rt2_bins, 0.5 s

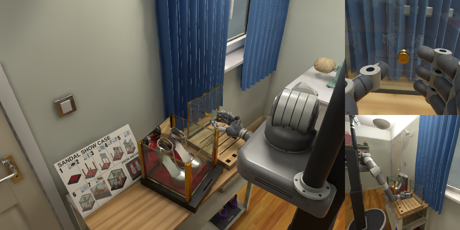R 560 -406 860, 100 -9 5, -9 -100 1, 40, tips 0 -33 176, 30 30 178, 0 30 178, -30 30 178. Base. Camera -90 733 1814, 54 -61 -57, -77 -64 -4

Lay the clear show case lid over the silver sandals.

0 131 127 126 130 128 126 188 128 128 128 128 128 128 128 128 128 128 128 128 128 128 128
